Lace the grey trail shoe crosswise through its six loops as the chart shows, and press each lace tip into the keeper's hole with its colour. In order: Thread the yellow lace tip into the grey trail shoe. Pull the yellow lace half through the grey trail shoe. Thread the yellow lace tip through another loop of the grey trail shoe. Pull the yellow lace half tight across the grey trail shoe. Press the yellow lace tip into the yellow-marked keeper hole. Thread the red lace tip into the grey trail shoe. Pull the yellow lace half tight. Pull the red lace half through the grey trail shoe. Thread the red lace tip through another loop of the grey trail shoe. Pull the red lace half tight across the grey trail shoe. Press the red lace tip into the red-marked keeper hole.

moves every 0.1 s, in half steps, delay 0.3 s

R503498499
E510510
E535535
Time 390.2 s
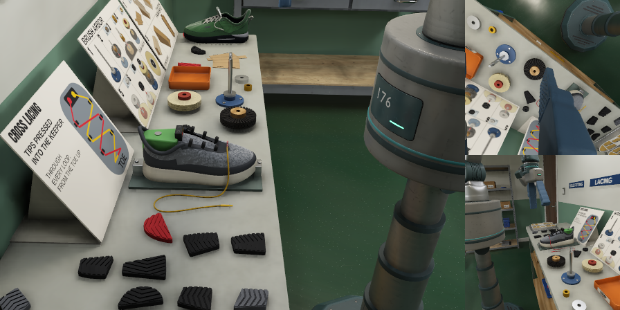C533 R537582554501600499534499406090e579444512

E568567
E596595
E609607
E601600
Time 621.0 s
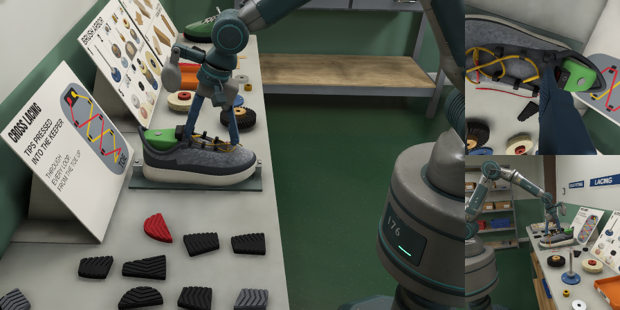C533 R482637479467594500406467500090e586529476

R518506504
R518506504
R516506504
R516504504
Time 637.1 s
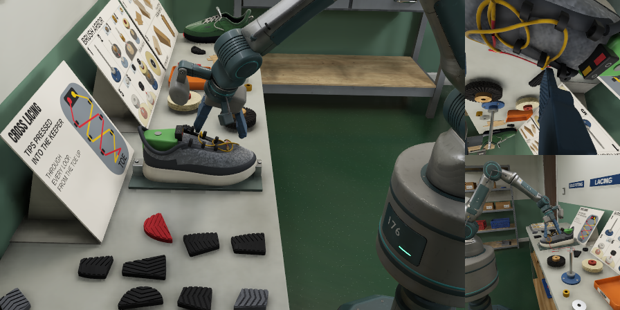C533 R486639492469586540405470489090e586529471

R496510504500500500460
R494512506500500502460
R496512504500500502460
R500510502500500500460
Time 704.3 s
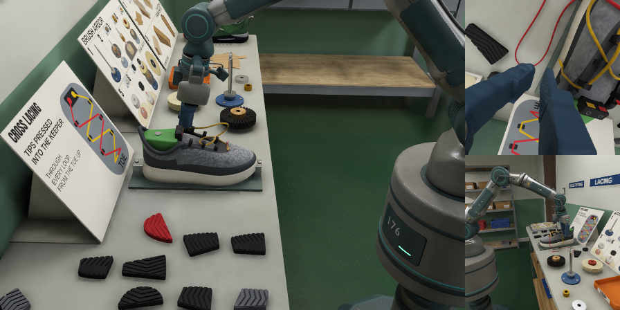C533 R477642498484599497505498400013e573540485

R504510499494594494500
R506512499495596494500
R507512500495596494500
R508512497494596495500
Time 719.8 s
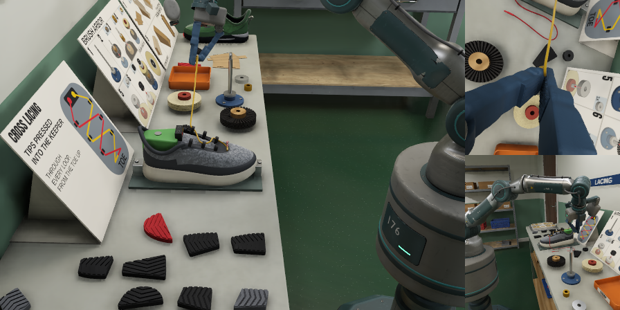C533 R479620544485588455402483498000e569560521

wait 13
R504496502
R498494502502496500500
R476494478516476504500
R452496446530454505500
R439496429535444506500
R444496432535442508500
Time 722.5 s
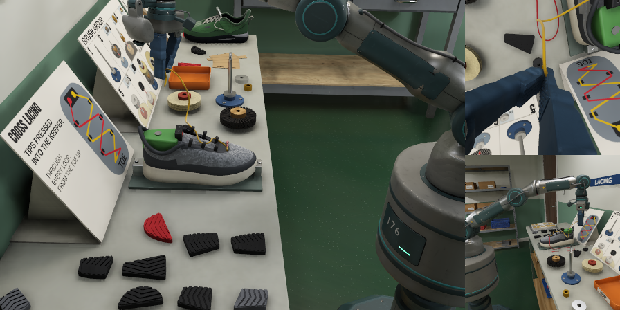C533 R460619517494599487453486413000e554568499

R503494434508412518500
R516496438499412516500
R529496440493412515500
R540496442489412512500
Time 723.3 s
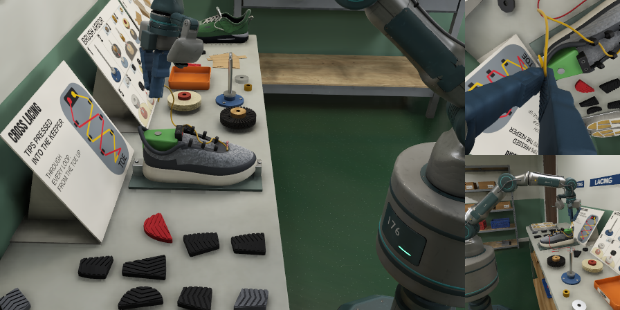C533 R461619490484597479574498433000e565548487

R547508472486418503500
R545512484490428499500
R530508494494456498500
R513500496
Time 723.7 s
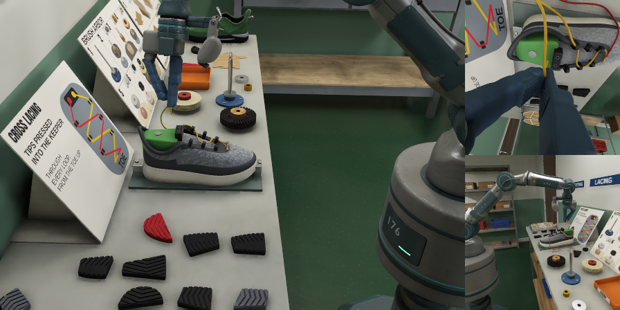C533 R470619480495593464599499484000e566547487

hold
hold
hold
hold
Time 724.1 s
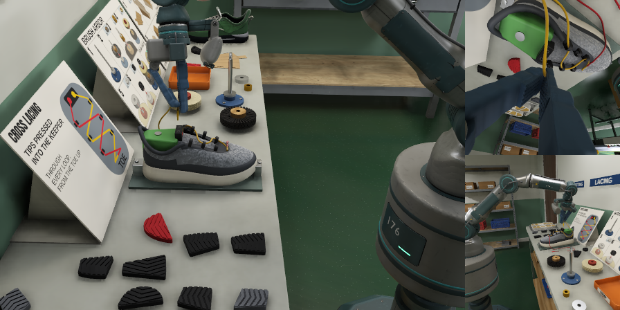C533 R477621478510591460596501526000e563550488

hold
hold
hold
hold
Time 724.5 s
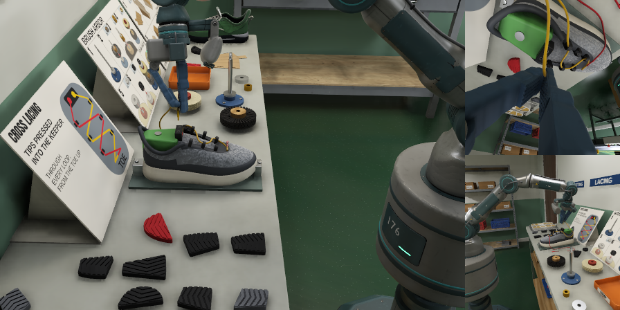C533 R477621478511591459597500526000e563550488

hold
hold
hold
hold
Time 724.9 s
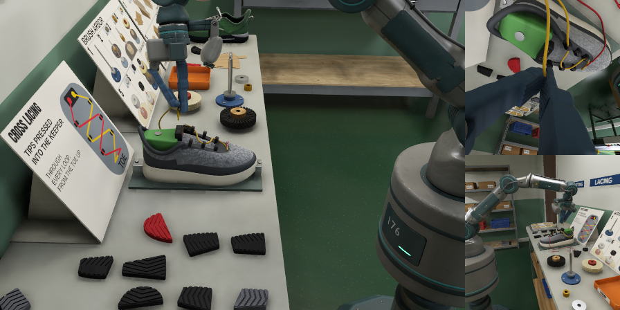C533 R477621478511591459597500526000e563550488

hold
hold
hold
hold
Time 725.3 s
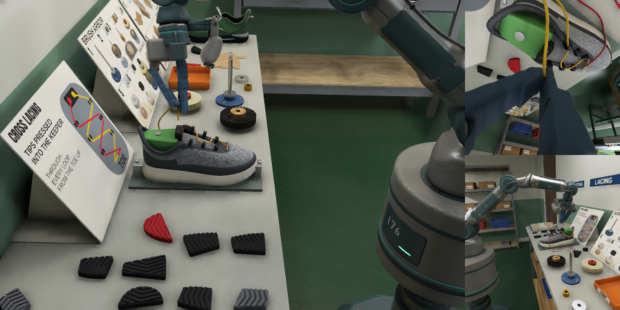C533 R477621478511591459597500526000e563550488

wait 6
R505502497
R505508497
R505510495
R505510497
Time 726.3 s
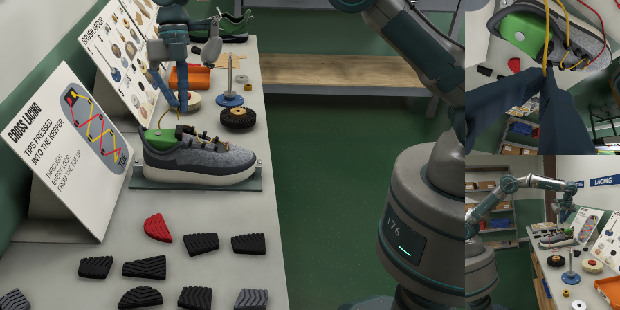C533 R477621478511591459597500526000e563550488

R505504497
hold
hold
hold
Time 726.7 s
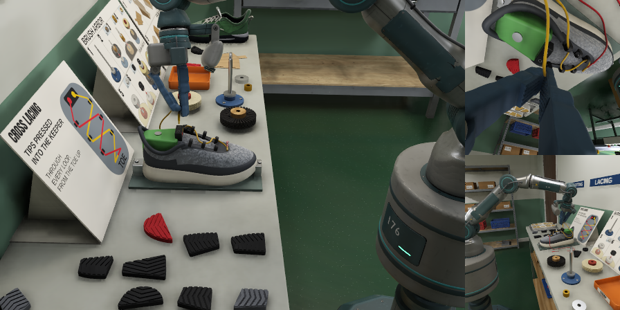C533 R477624477511591459597500526000e563550488

hold
hold
hold
hold
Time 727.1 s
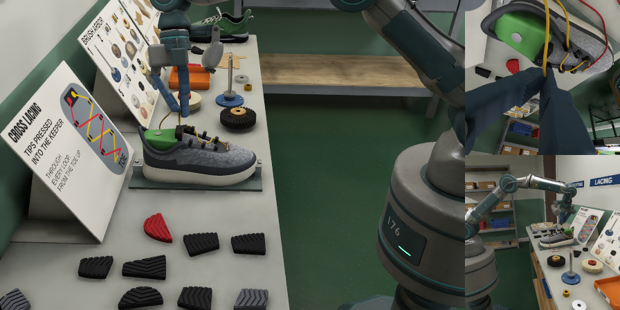C533 R477624477511591459597500526000e563550487

hold
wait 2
R504500499
R504502499
R502502499
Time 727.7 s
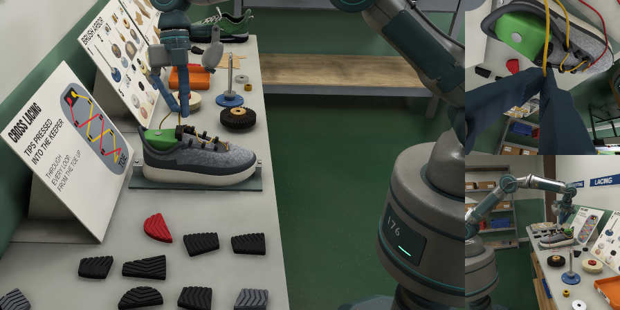C533 R477624477511591459597500526000e563550487

R502502499
R502504499
R502504499
hold
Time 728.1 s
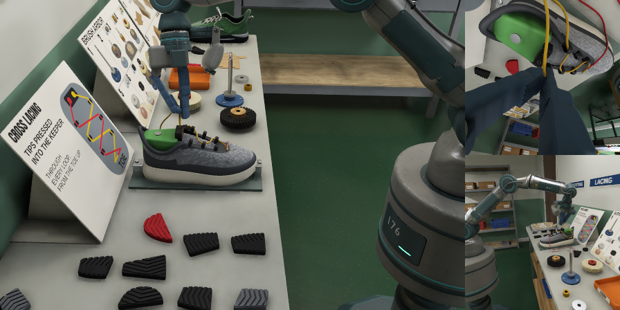C533 R477625477511591459597500526000e563550488

hold
hold
hold
hold
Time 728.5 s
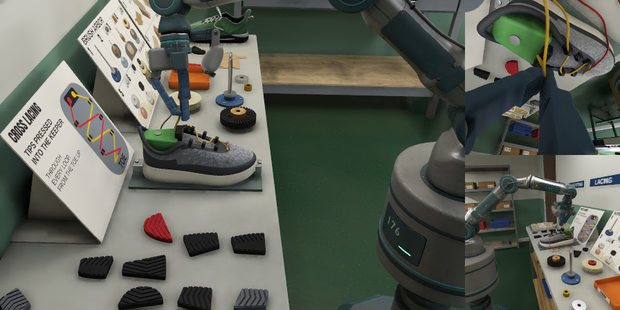C533 R477626477511591459597500526000e563550488

hold
hold
hold
hold
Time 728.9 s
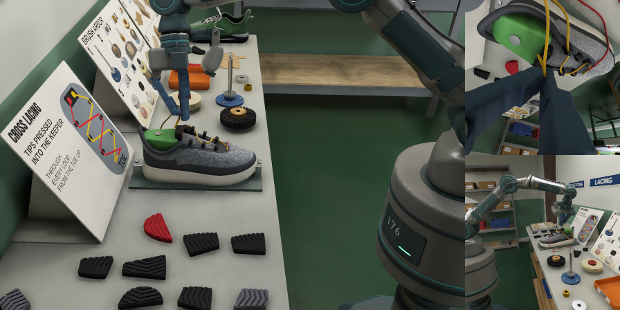C533 R477626477511591459597500526000e563550488

hold
R502490499501498498500
R502484499501498496500
R504484499503494488500
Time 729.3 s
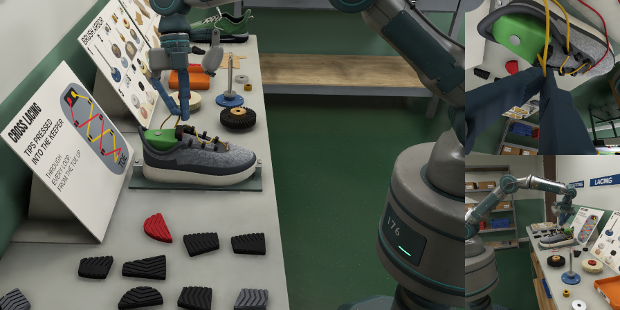C533 R477626477511591459597500526000e563550488

R504488499506490479500
R503496497505488472500
R505498497505488472500
R507498498505492483500
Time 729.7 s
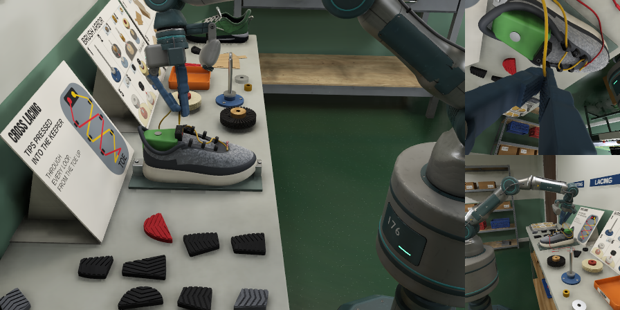C533 R477623477515591461596496528000e561553487

hold
hold
hold
hold
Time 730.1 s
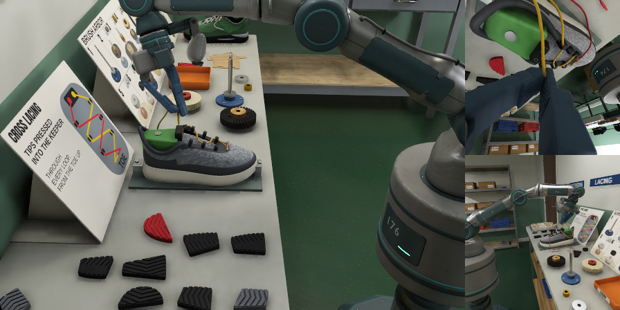C533 R477623477534588467591478535000e550569486

hold
hold
hold
hold
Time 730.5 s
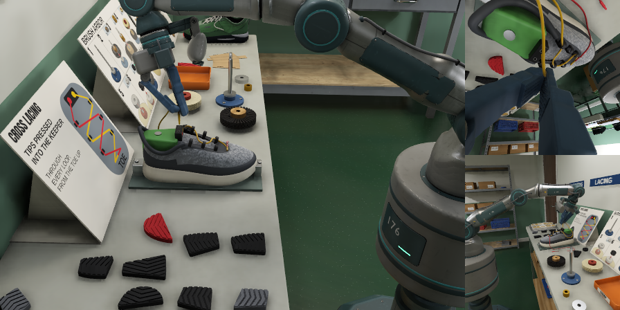C533 R477623477534588467591478535000e550570486

hold
hold
hold
hold
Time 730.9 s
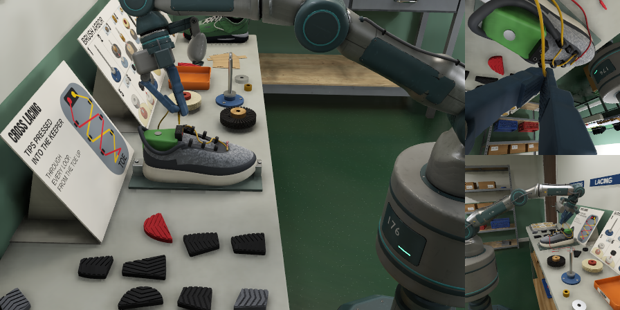C533 R477623477534588467591478535000e550570486

hold
hold
hold
hold
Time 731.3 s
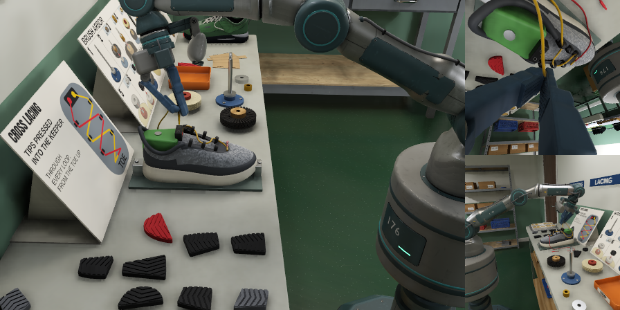C533 R477623477534588467591478535000e550570486

hold
hold
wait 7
R502498499501512504500
R501498498499526510500
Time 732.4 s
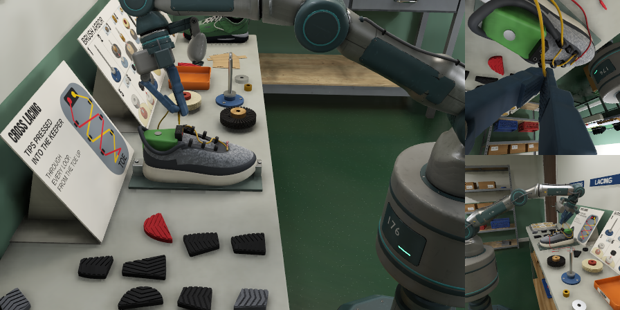C533 R477623477534588467591478535000e550570486

R500494498499534512500
R500496498499534514500
R499498496500534514500
R498496498501534512500
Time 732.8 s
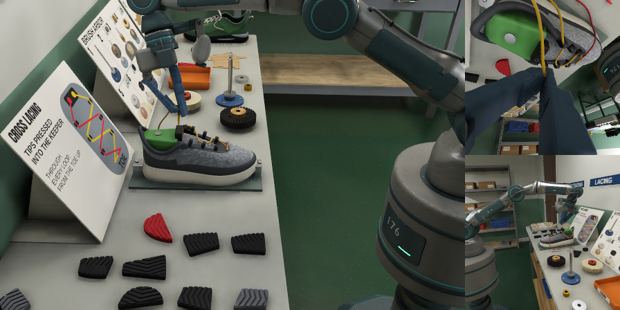C533 R477623477526589463596482523000e554563487

R498496498500534512500
R498498500501532514500
R498496498501532514500
R498494498502530512500
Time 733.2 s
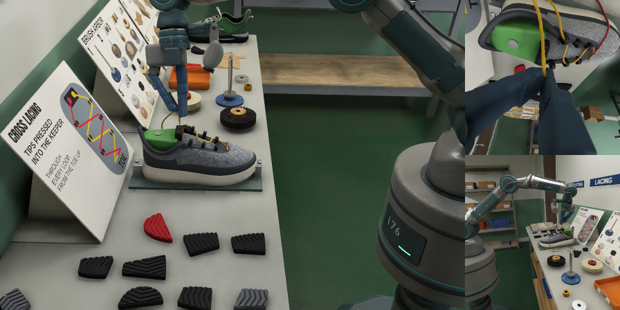C533 R476623476510591459599490501000e563550487

R500496498500520508500
hold
hold
hold
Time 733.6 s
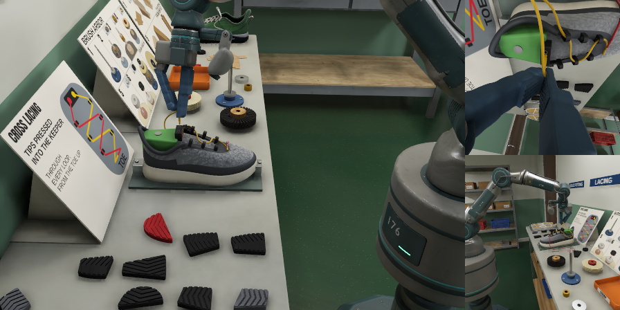C533 R475623476492591459597499477000e572541487

R504496499
hold
hold
hold
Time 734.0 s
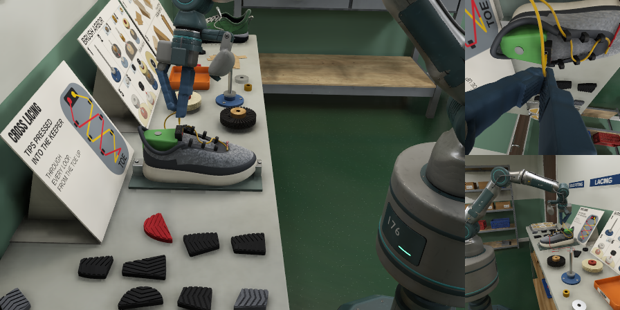C533 R475623476489590459597500474000e573540487

hold
hold
hold
hold
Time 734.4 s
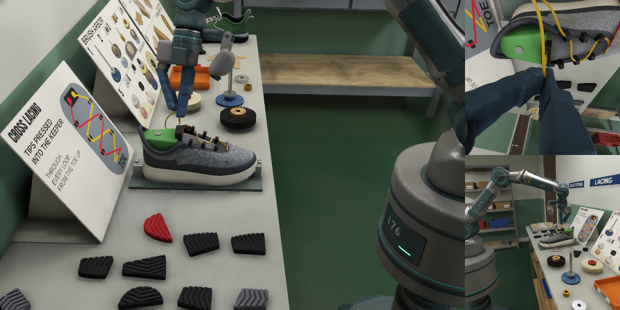C533 R475623476489590459597500474000e573540487

hold
hold
hold
hold
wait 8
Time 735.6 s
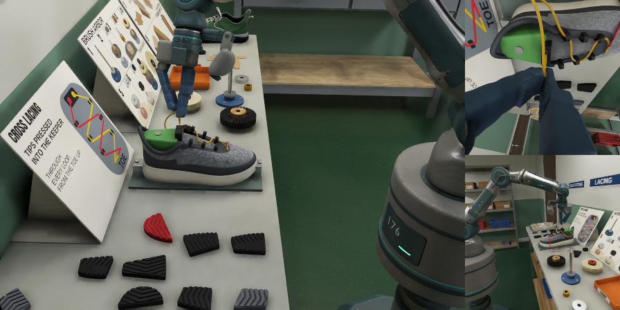C533 R475623476489590459597500474000e573540487

R501502498
R501504498
R501504498
R502502499
hold
R504500499
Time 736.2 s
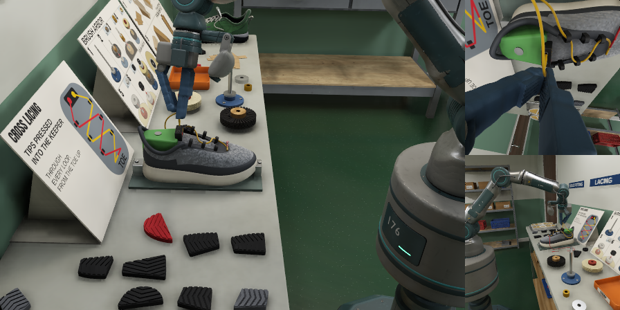C533 R475624476489590459597500474000e573540487

hold
hold
hold
hold
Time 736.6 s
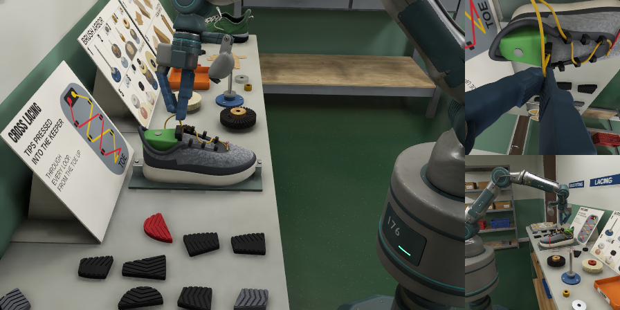C533 R475625476489590459597500474000e573540487

hold
hold
hold
hold
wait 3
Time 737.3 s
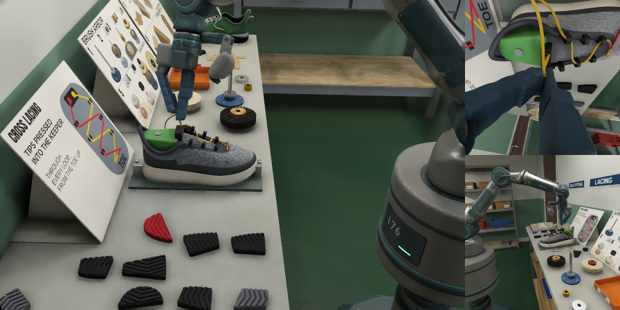C533 R475625476489590459597500474000e573540487

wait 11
R501496498
R499490490500498500500
R497484480500492500500
R491488465498484501500
R484496452496476501500
R481502445494472501500
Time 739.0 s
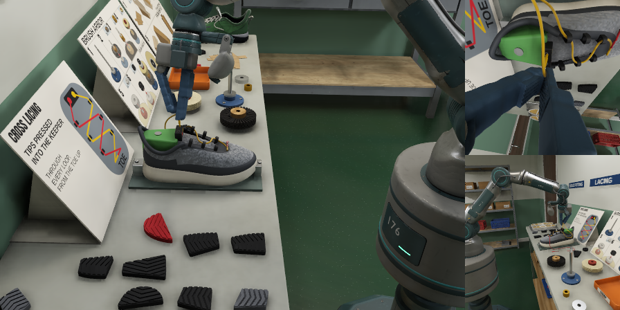C533 R475624476489590459597500475000e572541486

R484506446494472501500
R490516457496482500500
R494524464496490500500
R499530472
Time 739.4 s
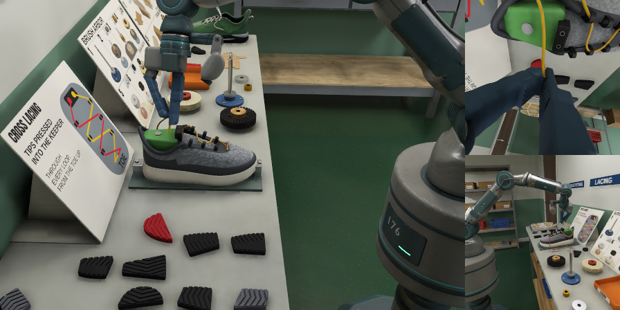C533 R471624466496589455600500491000e566546484

R500534480
R502532486
R502530492
R502528496
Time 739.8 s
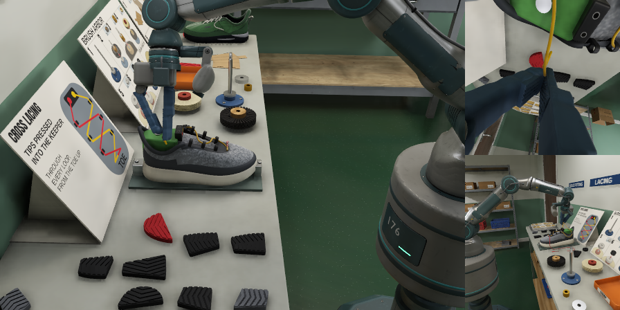C533 R469629459501588453600499501000e562551481

R504524498
R504514500
hold
hold
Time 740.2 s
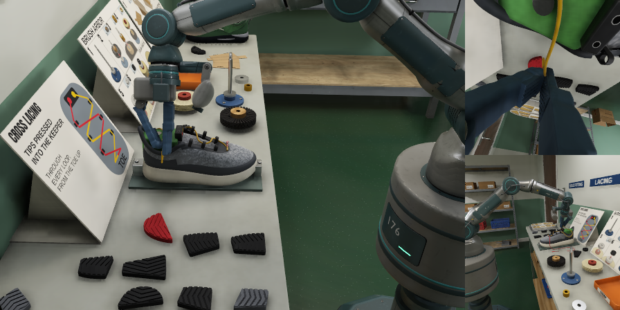C533 R469636457501588453600500501000e560553481

hold
hold
hold
hold
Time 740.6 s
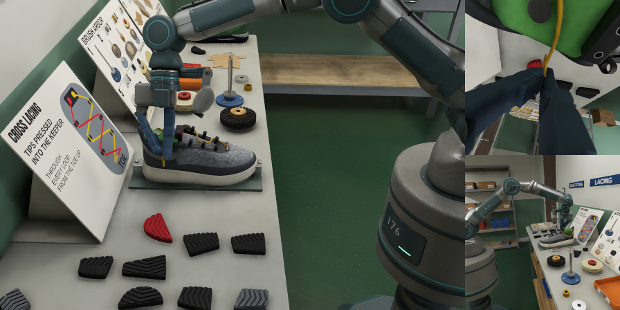C533 R469639457500588453600500500000e560553481

hold
hold
R502496498500500500514
R502496498500500500512
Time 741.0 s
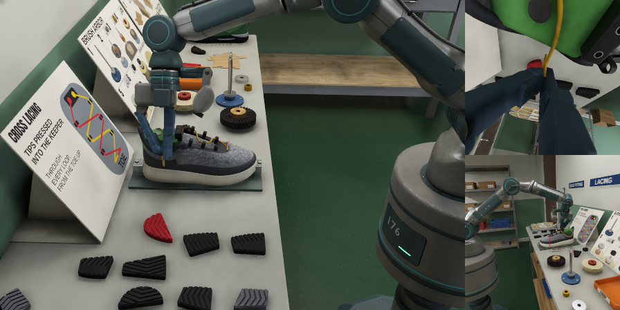C533 R469638457500588453600500500000e560553481

hold
hold
hold
hold
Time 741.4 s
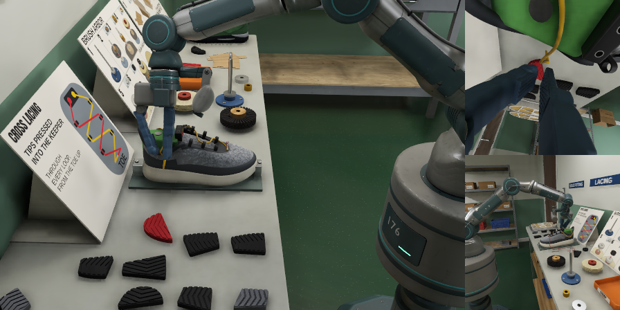C533 R469638457501588453600500500012e560553481

hold
hold
hold
hold
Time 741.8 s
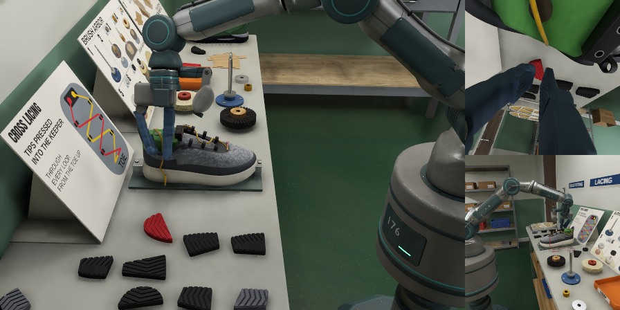C533 R469638457501588453600500500012e560553481

R504506504528500500500
R502514510556500500500
R502514508566500502500
R502516512566500502500
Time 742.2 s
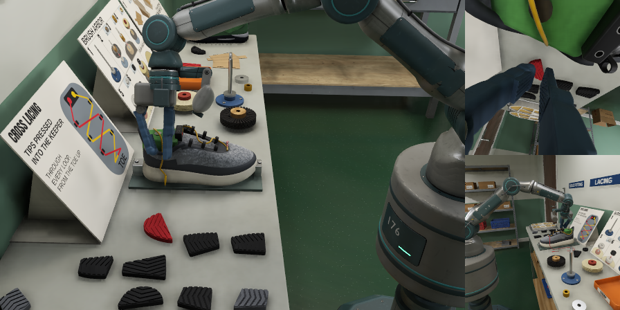C533 R469638457501588453600500500012e560553481

R502514512568500502500
R504514510568500500500
R506512506568500500500
R506510504564500502500
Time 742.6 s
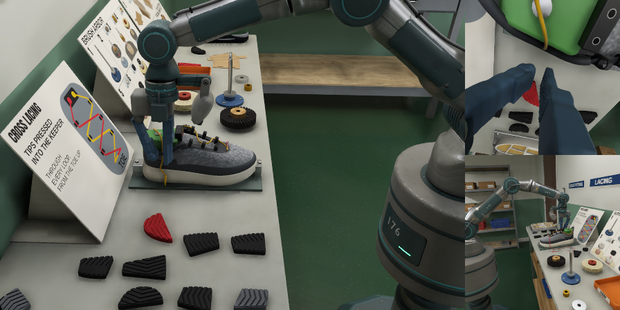C533 R469642459500600494600500500012e561552469

R504504502542500502500
hold
hold
hold
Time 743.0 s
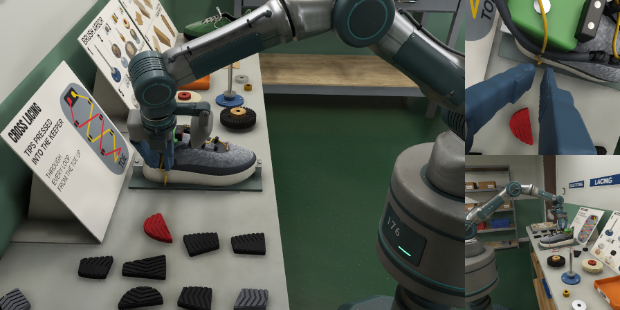C533 R470645461500594535600500500012e558557456

R500470500
R498442502
R498430510494500500500
R498438516486500500500
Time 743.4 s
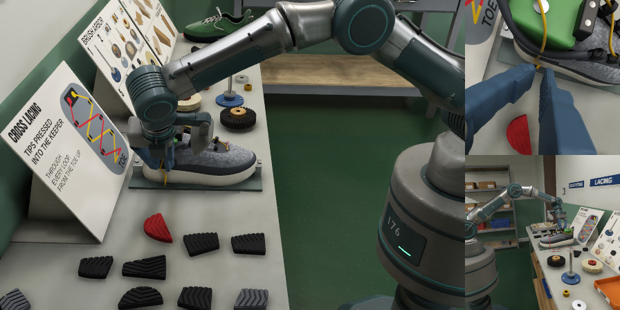C533 R470646462500588547600500500012e558559454

R496444526476500500500
R498452532470500500500
R498466540472500500500
R498482544476500500500
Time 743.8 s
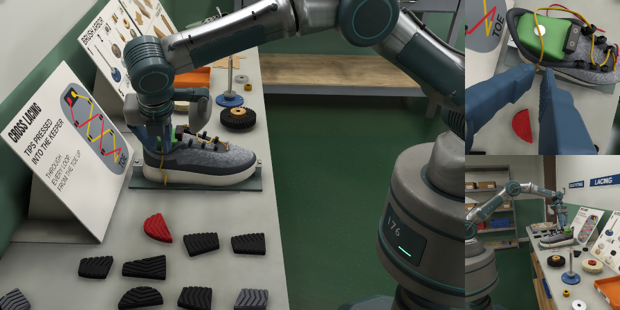C533 R469633463500591542600500500012e560555456

R500494546478500500500
R500496544480500500500
R502496528488500500500
hold
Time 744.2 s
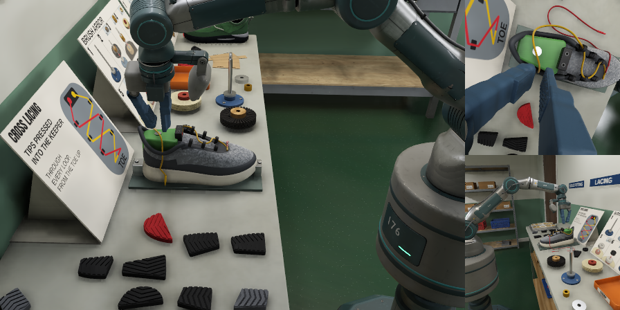C533 R468626471500597523600500501012e562551466

hold
hold
R506502514494532498504
R508504526488564496500
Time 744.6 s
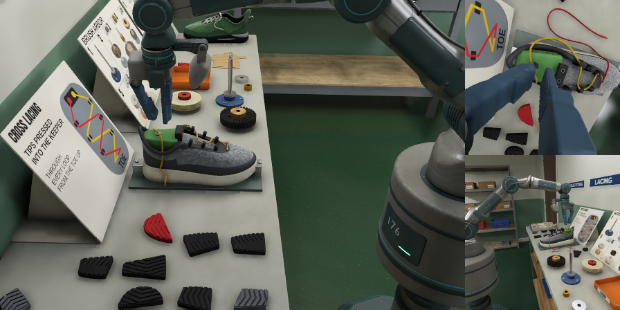C533 R467626478500599513600500501012e562550472

R507506534484576495500
R507506529483576496500
R506506528483576496500
R506508527483574494500
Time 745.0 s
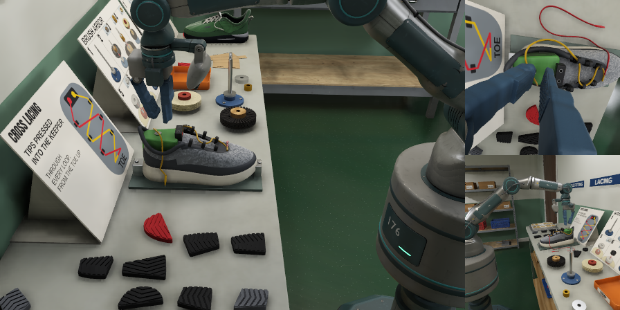C533 R468627480504599509597498478014e560553474

R506510524476570488500
R504514521467562482500
R504516518458556476503
R504518514451550473500
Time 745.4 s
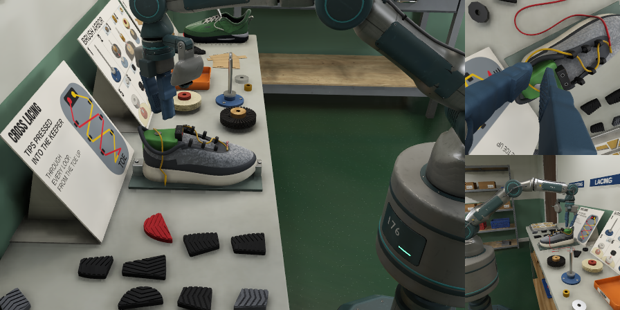C533 R468629486509599493570488429016e557557482

R502518510453544474500
R502518507459536477497
R504520499474522487500
R506524493
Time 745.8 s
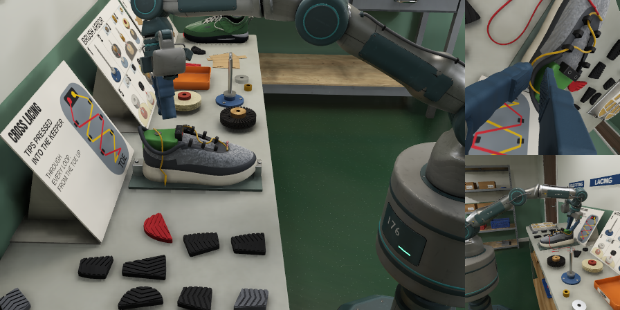C533 R468632491516590460530457415016e551571495

R505522493504500501500
R504522499516498503500
R503516507539498509500
R504510513561498512500
